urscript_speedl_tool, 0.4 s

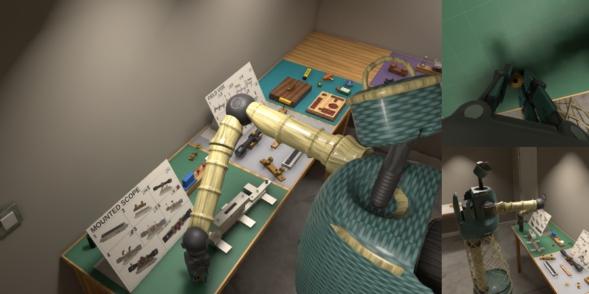R -73 1326 767, 0 100 0, 93 0 37, 24. Base. Camera 1347, 1 66 75, 100 -1 0

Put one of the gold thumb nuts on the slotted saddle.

speedl(in_tool([0.020, 0.018, -0.073, 0.00, 0.00, 0.00]), a=5)
rq_move(255)
set_base([0.000, 0.000, 0.000])
